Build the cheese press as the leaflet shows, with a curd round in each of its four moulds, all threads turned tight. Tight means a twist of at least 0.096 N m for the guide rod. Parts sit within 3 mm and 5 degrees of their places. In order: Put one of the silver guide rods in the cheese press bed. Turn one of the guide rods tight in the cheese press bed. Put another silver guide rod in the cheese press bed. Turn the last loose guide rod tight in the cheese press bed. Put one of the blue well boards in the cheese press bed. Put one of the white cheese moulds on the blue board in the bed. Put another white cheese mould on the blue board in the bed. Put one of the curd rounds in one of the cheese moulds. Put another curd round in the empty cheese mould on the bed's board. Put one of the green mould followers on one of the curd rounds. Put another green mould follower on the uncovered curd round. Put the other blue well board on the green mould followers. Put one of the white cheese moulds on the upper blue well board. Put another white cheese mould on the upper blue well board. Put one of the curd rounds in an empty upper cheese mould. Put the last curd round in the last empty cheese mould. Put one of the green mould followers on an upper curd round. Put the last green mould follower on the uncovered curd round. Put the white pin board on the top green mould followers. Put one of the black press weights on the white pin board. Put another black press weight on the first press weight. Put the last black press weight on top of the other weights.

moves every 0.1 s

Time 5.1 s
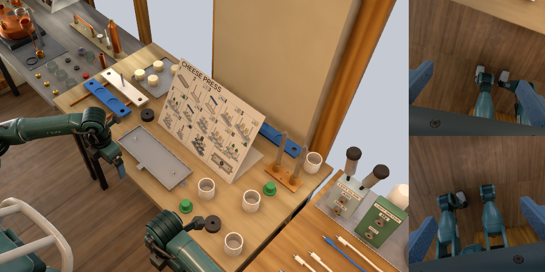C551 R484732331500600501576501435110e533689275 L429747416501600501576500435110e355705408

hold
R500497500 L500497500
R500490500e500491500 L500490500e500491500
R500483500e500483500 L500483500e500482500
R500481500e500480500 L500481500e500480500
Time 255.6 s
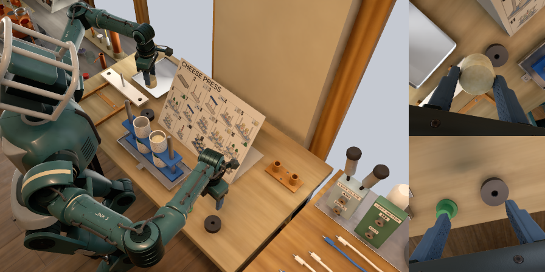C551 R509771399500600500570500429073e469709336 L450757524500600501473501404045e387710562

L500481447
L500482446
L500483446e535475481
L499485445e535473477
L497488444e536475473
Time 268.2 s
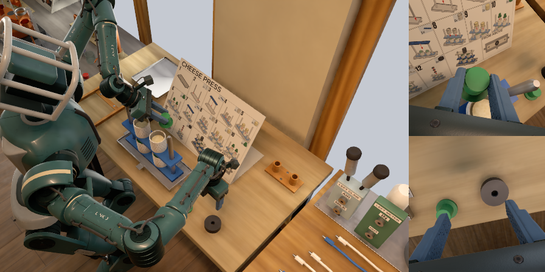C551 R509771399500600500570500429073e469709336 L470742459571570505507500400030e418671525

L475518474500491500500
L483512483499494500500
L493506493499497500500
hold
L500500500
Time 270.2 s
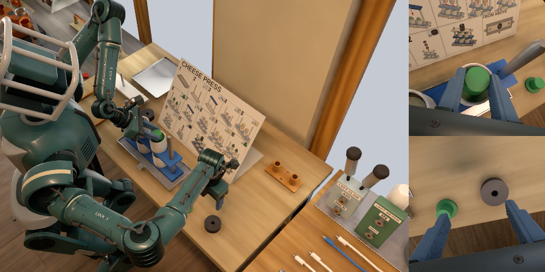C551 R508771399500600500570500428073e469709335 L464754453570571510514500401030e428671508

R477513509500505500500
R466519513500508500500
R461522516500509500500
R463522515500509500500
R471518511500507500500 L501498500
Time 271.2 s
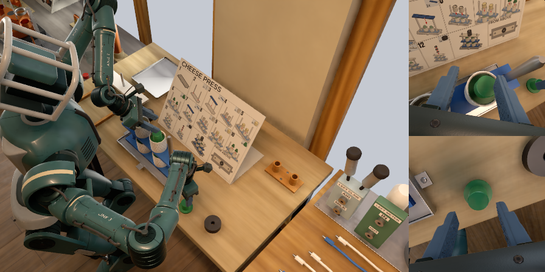C551 R487783408499600500557500418051e471713336 L463746459566574510515500401047e421669517

L490504547499498511500
L488508553498498513500
L487511553498498513500
L486512552498498512500e459531548
L485513553498498512500e455533542
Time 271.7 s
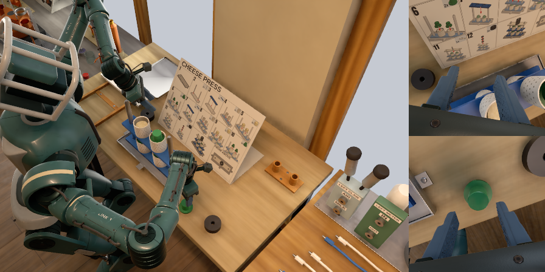C551 R487783408499600500557501418051e471713336 L456752488547588508518500402047e402682547

L484513553498498512500
L484513551498498511500
L484514551498498511500
L483515551499498511500
L482515552499499511500
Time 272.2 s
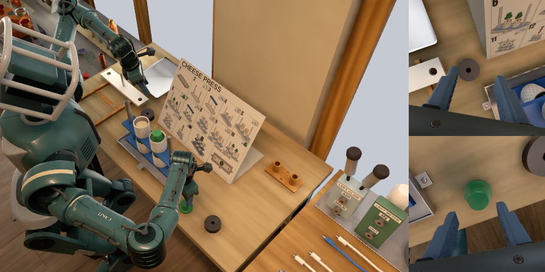C551 R487783408499600500557501418051e471713336 L447759516528596505521499402047e378705562

L482514551499499511500e467541507
L482514552499498511500
L483514552499498511500
L483514552498498511500
L483514551499498510500
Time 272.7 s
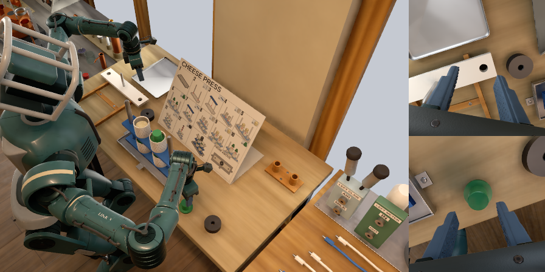C551 R487783408499600500557501418051e471713336 L437768544508600501523499403047e362723563

L485511543499498509500
L489508534500498507500
L495504520501499504500
hold
L500499501
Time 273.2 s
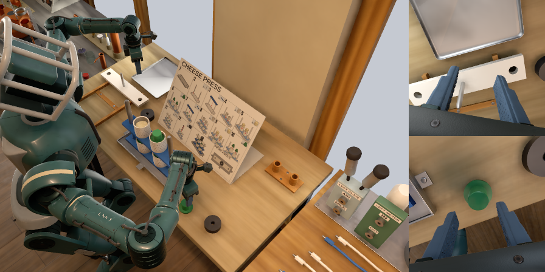C551 R487783408499600500557500418051e471713336 L433771556500600500525500403047e359726563

hold
R500502500
R502511500
R503520500e503504504
R502522500
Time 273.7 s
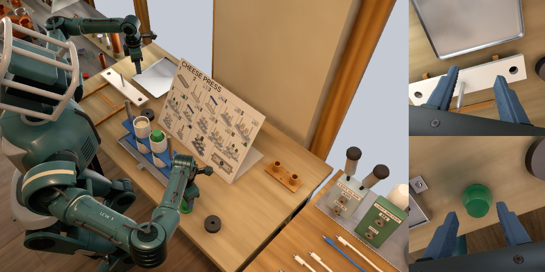C551 R488789408499600500557500418051e471714337 L433771556500600500525500403047e359726563

R500519500
R499516500
R500512500
R500507500
R500502500
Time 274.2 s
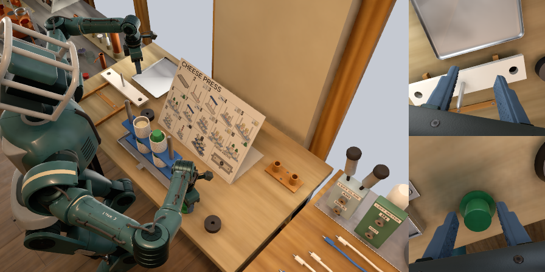C551 R488796408499600500557500418051e472718338 L433771556500600500525500403047e359726563

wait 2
R500500500500500500460
R500500500500500500460
R500500500500500500460
R500500500500500500460
hold
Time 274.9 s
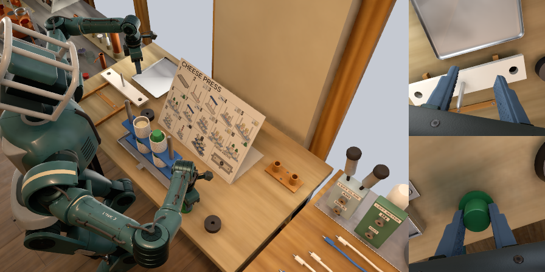C551 R488796408499600500557500418031e472718338 L433771556500600500525500403047e359726563

hold
R500496500
R500489500
R496479503500501500500
R488470508500502500500
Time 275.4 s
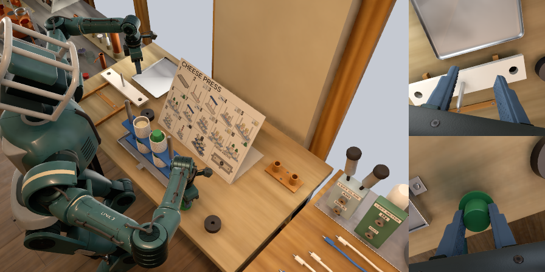C551 R487789409499600500556501417030e472716338 L433771556500600500525500403047e359726563

R479466514500503500500
R472466519500504500500e502479510
R468467522500505500500
R467468523500505500500
R467469524500505500500
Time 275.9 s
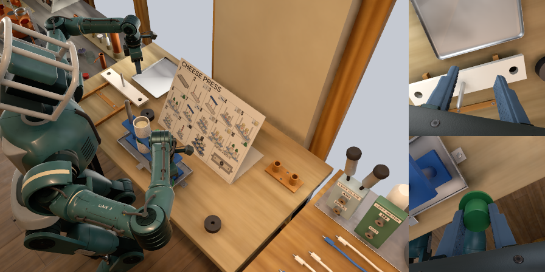C551 R471771420500600501549500413030e473705344 L433771556500600500525500403047e359726563

R467468525500506500500
R469469527500506501500
R470470529500505501500
R471471532500505500500e499473538
R474474535500506500500e496474541
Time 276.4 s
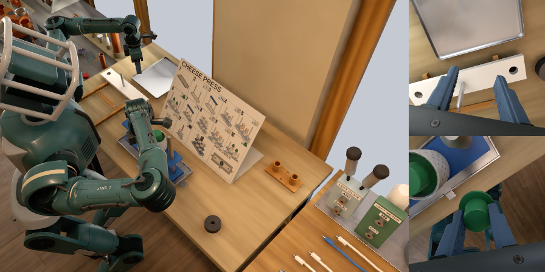C551 R454754436500600500539500408030e474692362 L433770556500600500525500403047e359725563

R478477541500506500500e495479545
R484483545500506500500e495486547
R489490548501506500500e494491548
R494497550501505500500e493496548
R498501546501505500500e492500543
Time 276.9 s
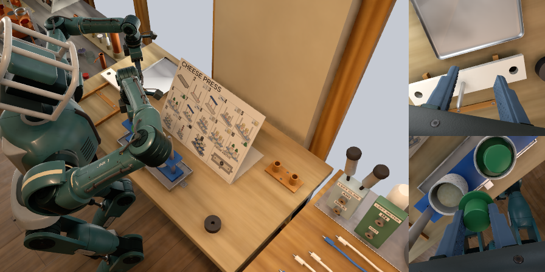C551 R446748461500600500529500404030e471685388 L433771556500600500525500403047e359725563

R500504538501504500500
R501504524501502500500
R501502510
hold
R501500500
